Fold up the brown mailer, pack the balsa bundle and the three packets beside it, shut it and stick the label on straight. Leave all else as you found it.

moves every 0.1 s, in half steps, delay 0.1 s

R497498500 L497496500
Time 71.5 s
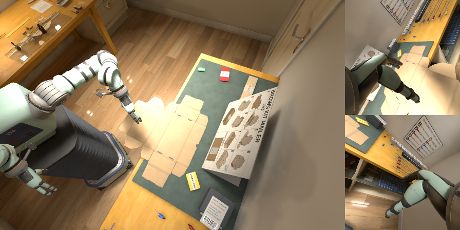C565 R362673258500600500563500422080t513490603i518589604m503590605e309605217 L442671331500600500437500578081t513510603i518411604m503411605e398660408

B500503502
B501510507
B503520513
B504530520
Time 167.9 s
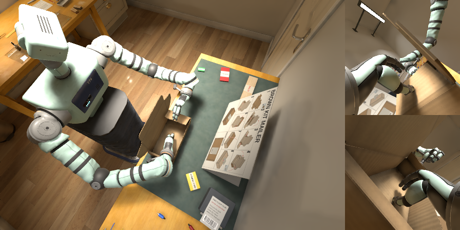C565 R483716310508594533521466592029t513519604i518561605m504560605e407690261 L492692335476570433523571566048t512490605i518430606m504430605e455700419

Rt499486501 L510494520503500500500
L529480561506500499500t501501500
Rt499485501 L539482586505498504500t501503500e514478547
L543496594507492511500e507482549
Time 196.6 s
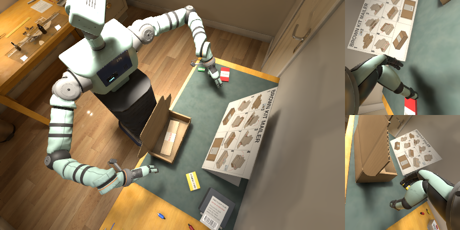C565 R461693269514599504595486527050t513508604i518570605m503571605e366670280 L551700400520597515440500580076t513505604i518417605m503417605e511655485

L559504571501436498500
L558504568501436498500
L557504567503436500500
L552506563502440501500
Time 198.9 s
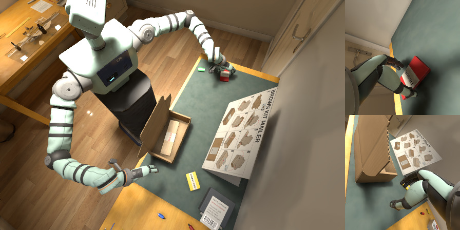C565 R461693269513599504595486527050t513508604i518570605m503571605e366670280 L570717423505597526402500520067t513500605i518421605m503419605e511663483

L499508502t500495500i500504500m500503500
Lt500502500i500498500m500501500
hold
L497496500t500500499i500503500m500503500
Lt500497500i500504500m500505500
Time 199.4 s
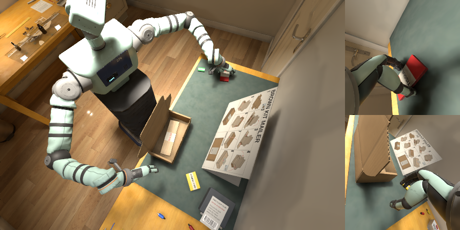C565 R461693269513599504595486527050t513508604i518570605m503571605e366670280 L570719423505597526402500520066t513500605i518422606m503421605e511664482

Li500504500m500505500
Lt500495500i500504500m500505500
Li500504500m500505500
Li500504500m500505500
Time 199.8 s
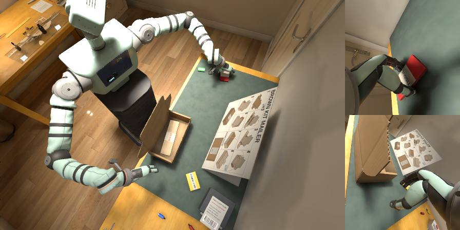C565 R461693269513599504595486527050t513508604i518570605m503571605e366670280 L570718423505597526402500520055t513495605i518427605m503427605e511664482

Lt500500499i500504500m500505500
Lt500498500i500501500m500501500
Lt500491500i500503500m500501500
Lt500485500i500506500m500502500
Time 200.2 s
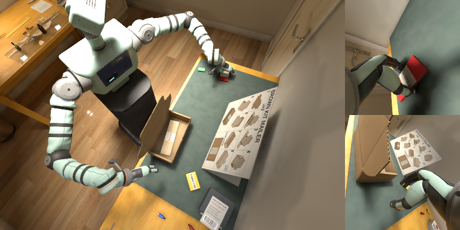C565 R461693269513599504595486527050t513508604i518570605m503571605e366670280 L570718423505597526402500520053t513495604i518430605m503430605e511664482

Lt500485499i500507499m500503499
Lt501485499i500509499m500506499
Lt501486499i500510499m500507499
hold
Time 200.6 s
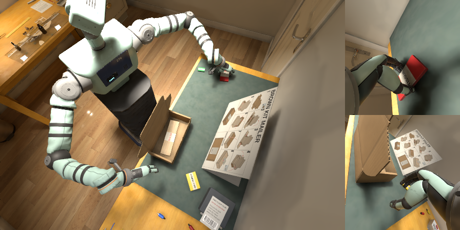C565 R461693269513599504595486527050t513508604i518570605m503571605e366670280 L570718423505597526402500520050t513492605i518430605m503430605e511664482

Lm500506499
L497492500
L496466499
L491442493498502499500
